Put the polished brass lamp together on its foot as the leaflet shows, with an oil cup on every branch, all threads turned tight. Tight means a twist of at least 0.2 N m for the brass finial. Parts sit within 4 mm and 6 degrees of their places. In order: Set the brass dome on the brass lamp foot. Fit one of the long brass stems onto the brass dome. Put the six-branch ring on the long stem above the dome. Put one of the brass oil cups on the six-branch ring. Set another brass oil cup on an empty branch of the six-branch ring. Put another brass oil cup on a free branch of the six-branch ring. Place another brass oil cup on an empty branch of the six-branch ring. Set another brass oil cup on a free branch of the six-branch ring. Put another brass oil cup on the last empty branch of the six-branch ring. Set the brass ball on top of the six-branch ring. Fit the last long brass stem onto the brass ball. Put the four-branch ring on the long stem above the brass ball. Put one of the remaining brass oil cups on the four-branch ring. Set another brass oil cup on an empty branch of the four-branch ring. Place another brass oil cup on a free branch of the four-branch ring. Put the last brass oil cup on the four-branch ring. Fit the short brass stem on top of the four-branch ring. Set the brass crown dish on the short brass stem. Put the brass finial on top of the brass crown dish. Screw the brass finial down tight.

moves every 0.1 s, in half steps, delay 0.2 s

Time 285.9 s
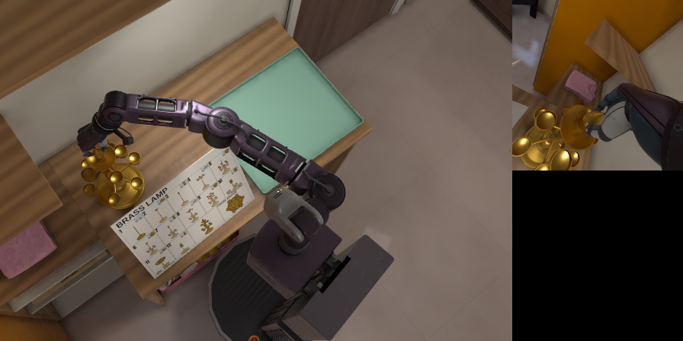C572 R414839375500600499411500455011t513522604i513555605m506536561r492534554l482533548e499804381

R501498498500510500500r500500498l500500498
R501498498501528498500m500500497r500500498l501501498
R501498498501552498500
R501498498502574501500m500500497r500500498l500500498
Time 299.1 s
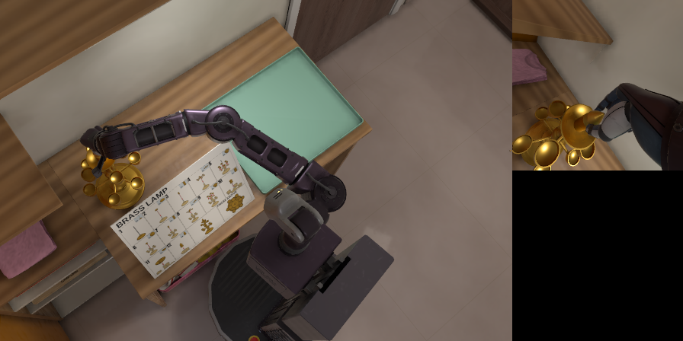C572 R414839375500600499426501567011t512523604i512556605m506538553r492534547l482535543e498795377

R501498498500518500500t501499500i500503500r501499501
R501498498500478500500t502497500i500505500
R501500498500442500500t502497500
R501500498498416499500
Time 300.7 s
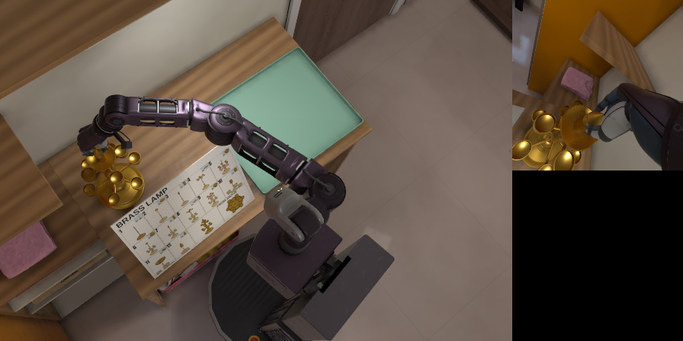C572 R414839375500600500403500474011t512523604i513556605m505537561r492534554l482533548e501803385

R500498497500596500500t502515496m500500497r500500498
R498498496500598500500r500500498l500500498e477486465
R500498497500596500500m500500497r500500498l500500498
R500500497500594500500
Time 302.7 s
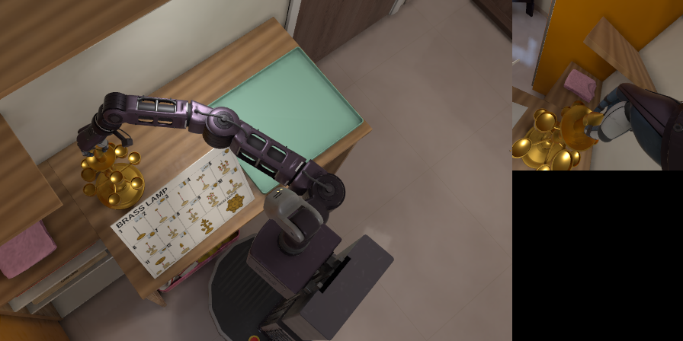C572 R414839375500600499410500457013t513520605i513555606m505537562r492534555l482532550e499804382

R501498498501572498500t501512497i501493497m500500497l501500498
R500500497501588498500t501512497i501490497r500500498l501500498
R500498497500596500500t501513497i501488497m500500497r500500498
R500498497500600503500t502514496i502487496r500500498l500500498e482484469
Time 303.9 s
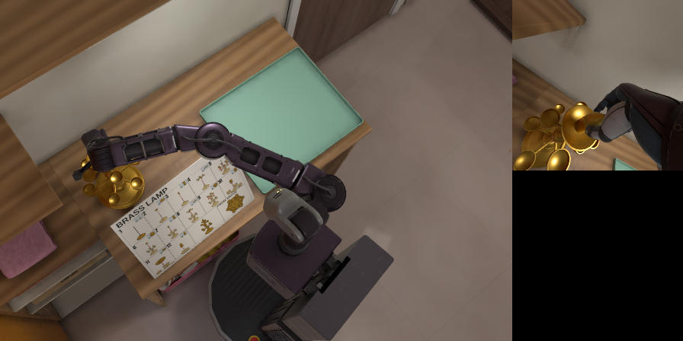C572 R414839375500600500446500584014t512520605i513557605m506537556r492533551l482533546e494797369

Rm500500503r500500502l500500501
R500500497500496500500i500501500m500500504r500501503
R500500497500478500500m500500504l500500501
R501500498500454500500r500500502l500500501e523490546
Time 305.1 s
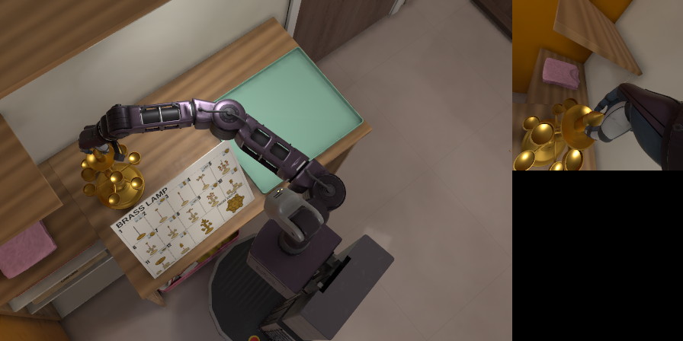C572 R414839375501600499402501478014t513521605i513558605m506536563r491533555l482533550e502804385

R501498496502480501500t500502499i500498499
R501500498501508498500t500508498i501493498m500500498r500500499l501500499
R501500498501538498500t501514496i502488496m500500497r500500497l501500498
R501498498502562501500t501515496i502487497
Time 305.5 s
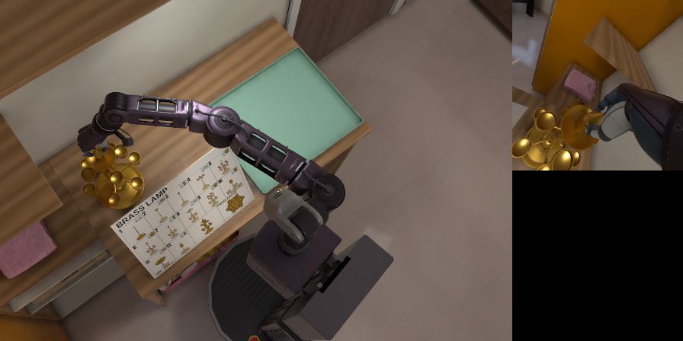C572 R414839375500600499409500458013t513521605i513557605m506536563r491533555l482533550e499805382

R501498498502582501500t502515496m500500497l501500498e518464518
R501498498500594500500i501487496m500500497r500500498l501500498
R500498497500598500500r500500498
R500498497500598500500m500500497r500500498l500500498e474484457
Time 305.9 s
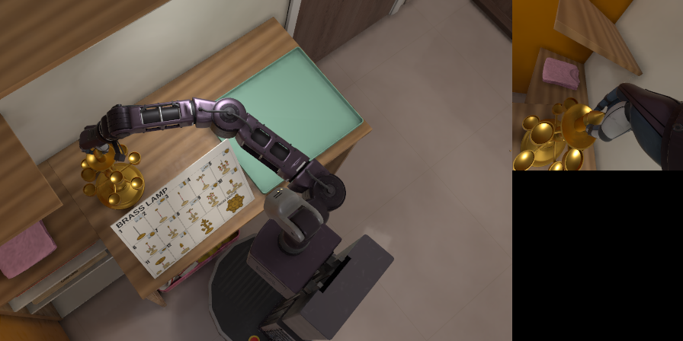C572 R414839375501600500401501513010t512523604i513556605m506537558r491533552l483533547e503798386

R500498497500596500500
R500498497502590501500t502511497i502490497r500500498
R500496497502568501500t501504499i501497499m500500501r500501500
R501496498500538500500t500499500i500501500r500500501l500500501
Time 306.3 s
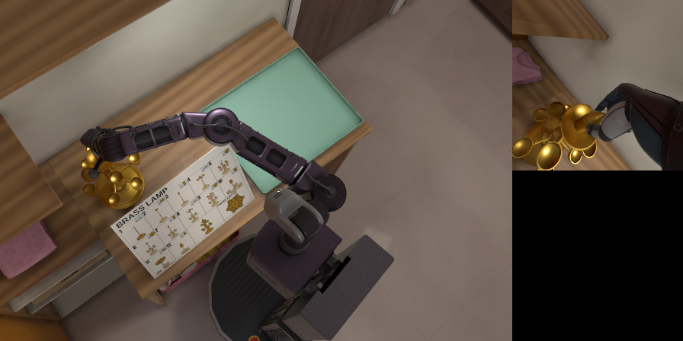C572 R414840375501600499426501567011t512523604i513555605m506537556r492533551l482533545e499796379

R501498498500496500500t501498500i500503500
R501500498500460500500t501497500i499505500m500500501
R503500500500428500500e535496564
R504500498498408499500i500502500
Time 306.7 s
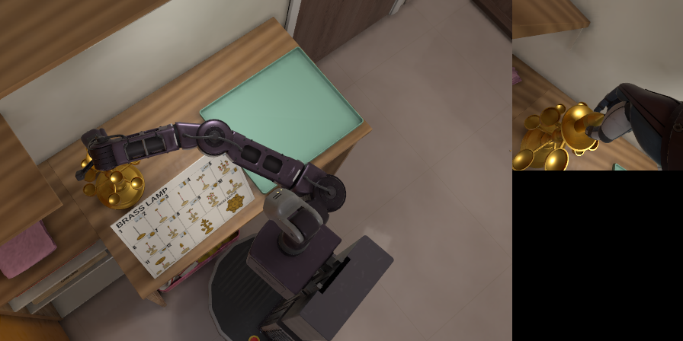C572 R414839375500600500437500578015t511520604i513557605m506537557r492533551l482533546e495797371

R503498497498398499500t500498500m500500502r500500501l501500501
R501498496497396500500t501506500i500496500m500500505r500501504l500500504
R500498497499396502500t501506500
R500498500499400502500l500500503
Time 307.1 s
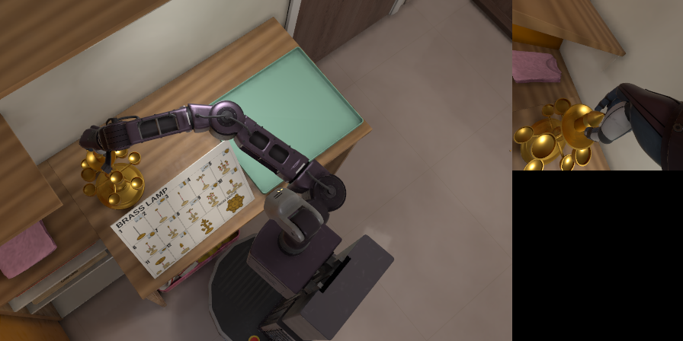C572 R414839375501600500401501515017t512518604i513560605m506536559r492533553l482533547e502800386

R500500497499422502500t500499500i500497500r500500501e480518475
R501502496499448502500t500502499i501498500
R501500496500480500500t500508498i501493499m500500499r500500499l500500499
R501500498500508500500t501515496i502489497m500500497r500500497l501500498e503492505
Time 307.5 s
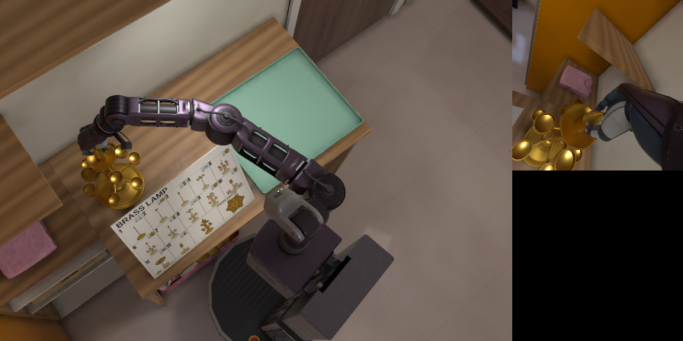C572 R414839375500600500407500463013t513521605i512557605m506536562r492534555l482533550e501804384

R501498498500538500500t501515496i502487496e520484525
R501498498500562500500t502516496i502487496m500500497l501501498
R501498496500582500500m500500497r500500498l501500498
R501498496500592500500r500500498
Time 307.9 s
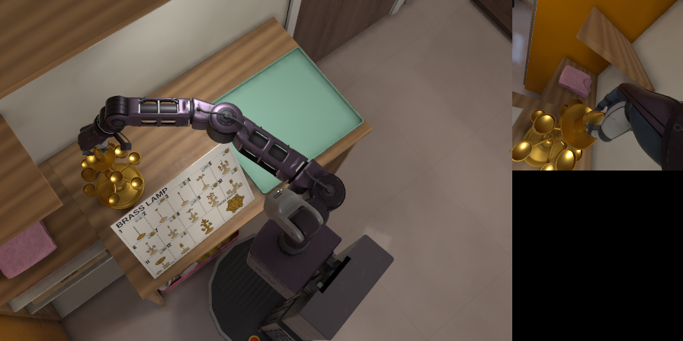C572 R414839376501600500402501481011t512523604i513556605m506537559r492534553l483533548e502802386

R500498497502598501500m500500497r500500498l500500498e487474475
R500498497502600501500
R500498497500598500500m500500497r500500498l500500498
R500498497500590500500t502511497i501490497l500500499
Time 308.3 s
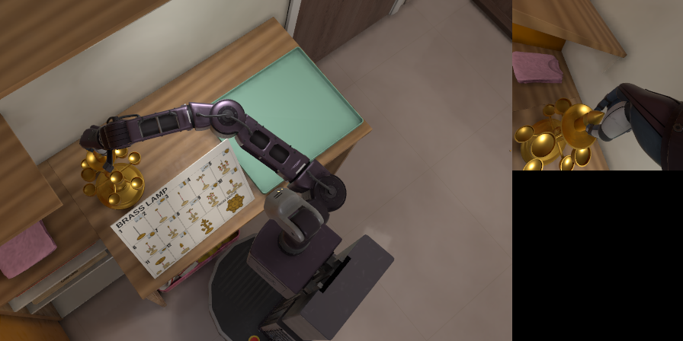C572 R414839375500600500408500539010t512523604i513556605m506537556r492534551l483533546e502797384

R500498497502566501500t501504499i500497499m500500501r500501500
R500498497503538500500t500499500i500501500r500500501l500500501
R501498498501498498500t501497500i500504500
R501500498498460499500t501497500i500504500
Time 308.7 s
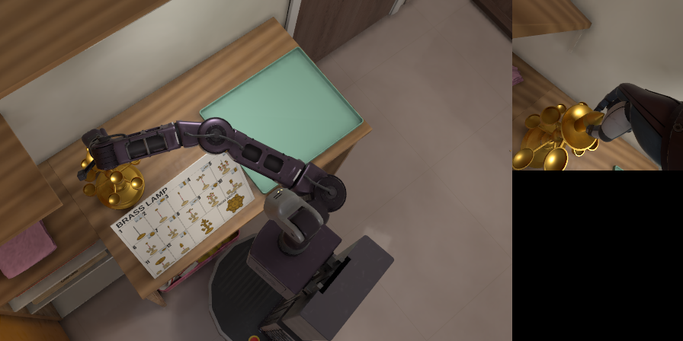C572 R414839375500600500443499582013t511521604i513556605m506536555r492534550l482533545e495796371

R501500498498428499500i500503500
R503500500498408499500t500498500i500501500
R501498498499398502500t501498500i500501500m500500503r500500502l500500501
R501498498499396502500t501506500i500497500m499500507r500500505l500500504e522528542
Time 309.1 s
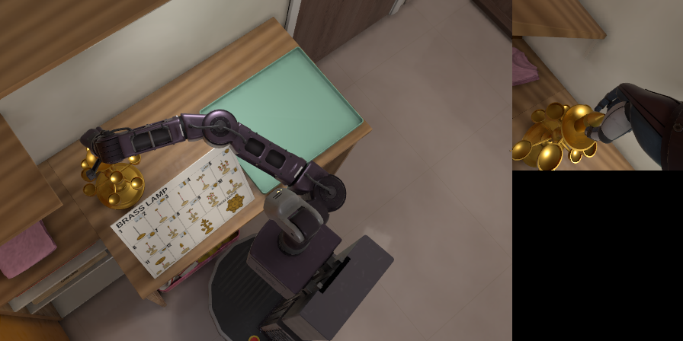C572 R414839375501600500418500557017t512519604i513560605m506537556r492534551l482533546e498796378

R501498498499396502500t501506500l500500504
R500498497499400502500
R500500497499422502500t500499500i500497500
R500502494499448502500t500499500i500496500e476502469
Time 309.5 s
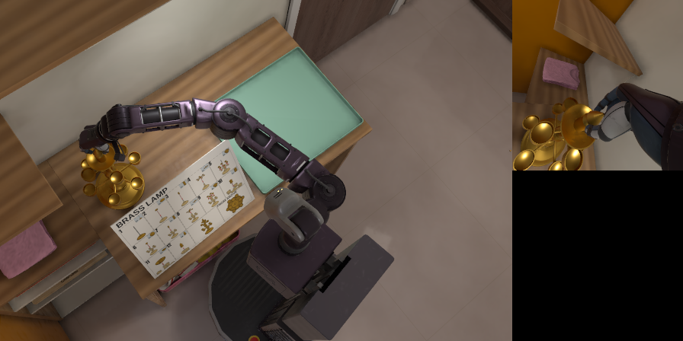C572 R414839376500600500401500487013t513522605i513558605m505536562r492534555l482533549e503802387

R501500496500474500500t500501499i500501500
R501498498500490500500t500508498i500497499m500500499r500500499
Rt501514497i501492498m500500497r500500498l500500498
Rt501516496i502487496r500500497l501500498
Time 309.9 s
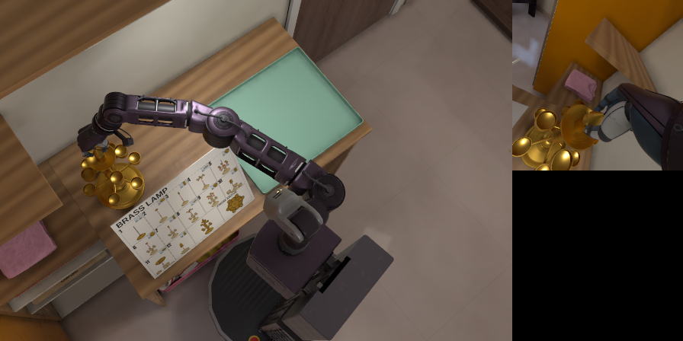C572 R414839375500600500411500455013t513521604i513557605m505536562r492534555l482533550e499804381

Rm500500497
R500498497500504500500i502487496m500500497r500500498l501501498
R500498497501510498500i501487497r500500498
R500498497503528500500m500500497r500500498l500500498
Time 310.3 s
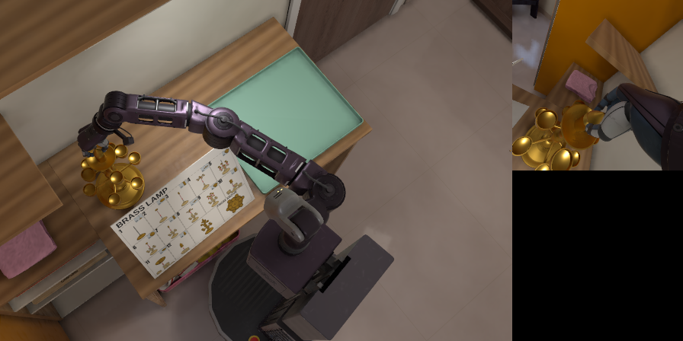C572 R414839375500600499411500455011t513523604i514556605m505537559r492534553l483533548e499804381

R500498497502552501500t501515496r500500498l500500498
R501498498500574500500
R501498498500588500500i501488496m500500498r499500498l500500498
R500498497500596500500
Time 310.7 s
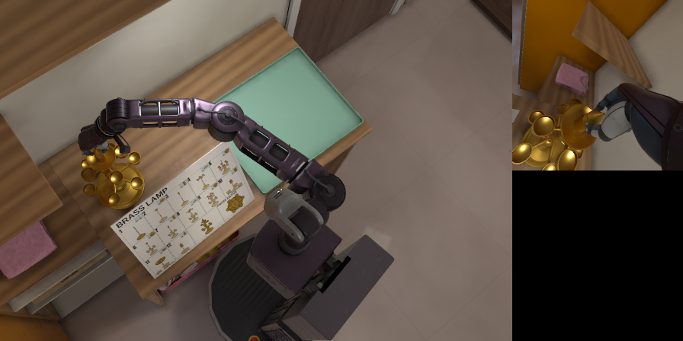C572 R414839375500600500402500481011t513523604i514556605m505537556r492534550l482533545e502803385

R500498497499598502500
R500498497500598500500t502515495m500501498r500501499l500501499e471490448
R500498497502596501500
R500498497502580501500t502508498i501494498m500500499
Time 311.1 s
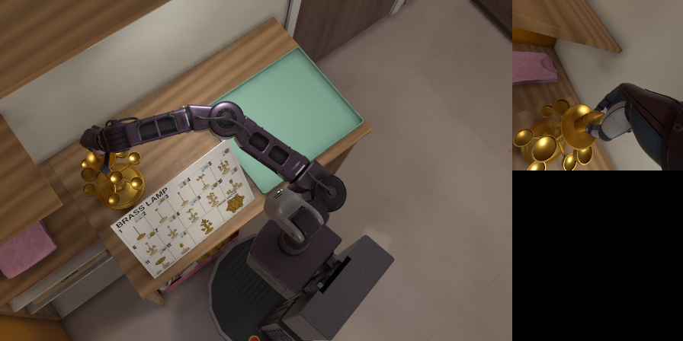C572 R414839375500600500416500554011t512523604i513556605m505537554r491534549l482534544e500795380

R500498497500554500500t500501500i500501500m500499501r500499501l500499500
R501498498500518500500t500498500i500503500
R501498498500478500500t501497500i500504500
R501500498498442499500t501497500i500504500
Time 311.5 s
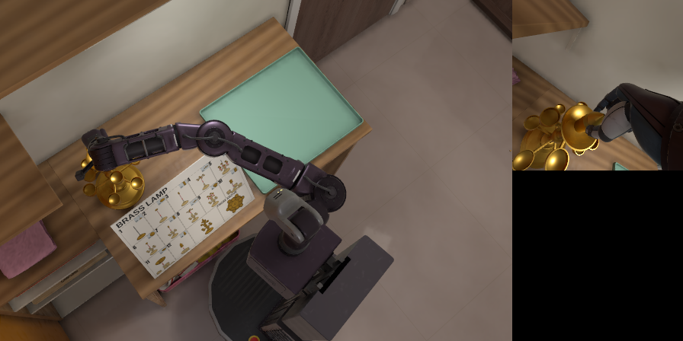C572 R414839375500600500443500582013t511521605i513556605m505537553r492534549l482534543e495796371

R503500500498416499500i500502500e538502569
R503500500498402499500t500498500m500500502r500500501l501500501
R503498497500396500500m500500505r500500503l501500503
R501500496499396502500t501506500i500497501m500500508r500501506l500500506
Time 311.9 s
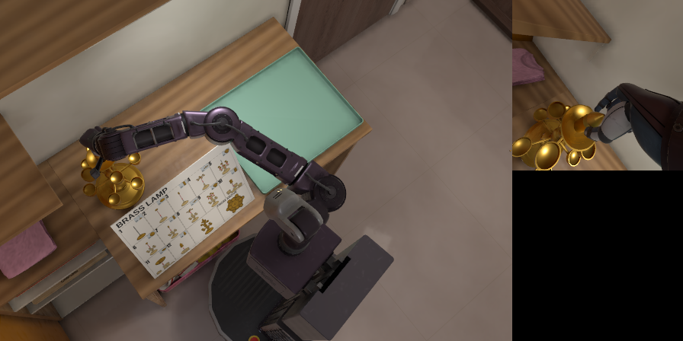C572 R414839375500600500413500550018t512518605i513560605m505536554r492533549l482533544e499796379

R500500497497396500500t501506500
R500498497497410500500i500496500
R500500494499434502500t500500499i500494500
R500500494500464503500t500504499i500495499e484498479
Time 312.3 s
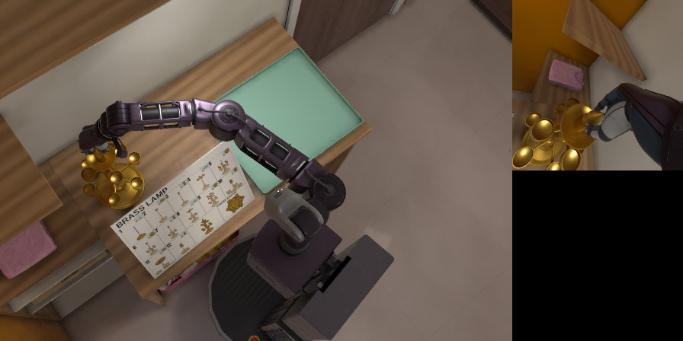C572 R414839375501600500404501472013t513521605i513558606m505536562r492534555l482533549e501804384

R500500497500494500500t500511497i501491497m500500498r500500498l501500499
R500498500501524498500t501517496i502487496m500500497l501500498
R500498500500552500500t501517495r500500498
R501498498502574501500m500500497r500500498l501500498
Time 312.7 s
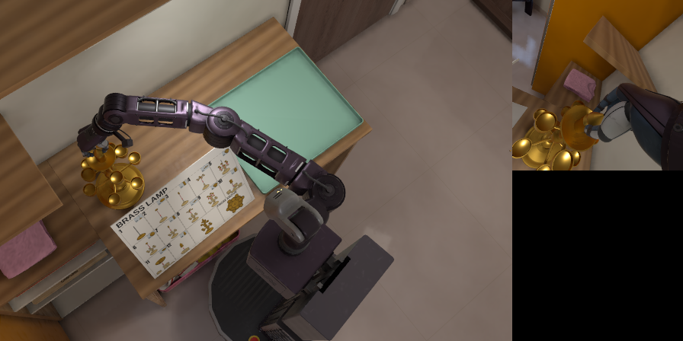C572 R414839375501600500408500460012t513521604i513555605m505536561r492534554l482533549e499804382

R501498498500588500500i501488496m500500497r500500498l500500498
R501498498500594500500r500500498
R500498497500598500500t501515496m500500497r500500498l500500498e482478466
R500498497502598501500
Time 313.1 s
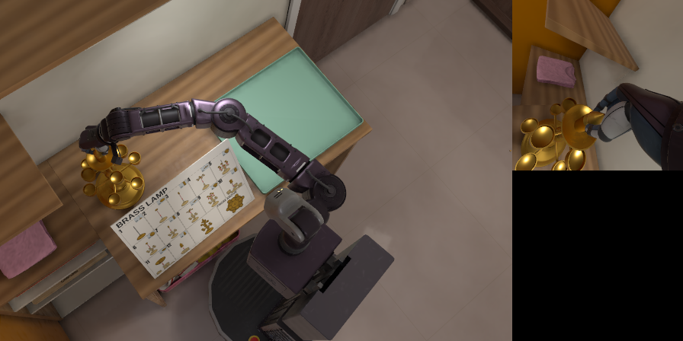C572 R414839375501600500401501513011t513523604i514555605m505536557r492534552l482533547e503800386

R500498497502596501500i501487496m500500498r500500498l500501498
R501498498500580500500t501508498i501493498r500500499l500500499
R501498498500554500500t501500500i500501500m500500501r500500501l500500501
R501498498500516500500t501498500i501502500
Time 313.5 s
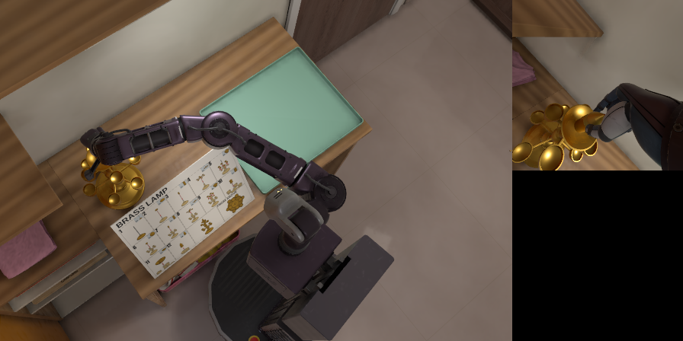C572 R414839375500600500431500573011t512522604i513555605m505536555r492534550l482534545e498796376

R501498498500476500500t501496500i500504500
R503500500500442500500i500504500m500500501e527492555
R503500500500416500500i500503500
R503498497500402500500i500502500m500500503r500500502l500500501
